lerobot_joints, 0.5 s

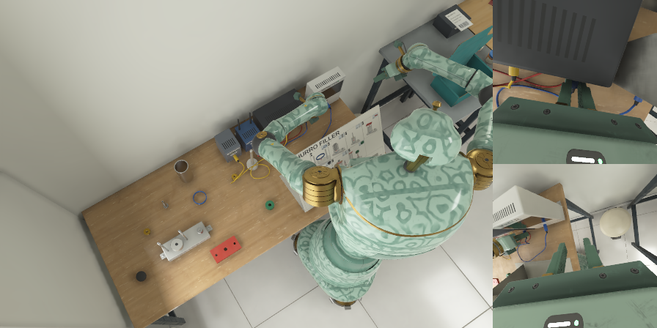R joints 84 36 -89 81 111 -69 39, 569 -126 196, 20 41 -89, 42 -85 -30, 32. L joints 59 33 -79 91 75 -97 116, 494 188 46, 22 12 -97, 45 -89 -1, 12. Torso joints 428. Base. Camera -343 442 1624, 38 1 -92, -9 -99 -5
{"right_j1.pos": 83.7, "right_j2.pos": 35.5, "right_j3.pos": -88.9, "right_j4.pos": 81.5, "right_j5.pos": 111.3, "right_j6.pos": -68.8, "right_j7.pos": 39.1, "right_grip.pos": 30, "left_j1.pos": 58.7, "left_j2.pos": 32.7, "left_j3.pos": -79.4, "left_j4.pos": 90.5, "left_j5.pos": 75.5, "left_j6.pos": -97.0, "left_j7.pos": 115.5, "left_grip.pos": 11, "t1.pos": 428.3, "forward.pos": 0.0, "left.pos": 0.0, "turn_left.pos": 0.0}

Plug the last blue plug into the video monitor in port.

{"right_j1.pos": 83.7, "right_j2.pos": 35.5, "right_j3.pos": -88.9, "right_j4.pos": 81.5, "right_j5.pos": 111.3, "right_j6.pos": -68.8, "right_j7.pos": 39.1, "right_grip.pos": 30, "left_j1.pos": 58.8, "left_j2.pos": 32.8, "left_j3.pos": -79.4, "left_j4.pos": 90.8, "left_j5.pos": 75.8, "left_j6.pos": -97.3, "left_j7.pos": 115.8, "left_grip.pos": 30, "t1.pos": 428.4, "forward.pos": -0.3, "left.pos": -0.1, "turn_left.pos": 0.0}
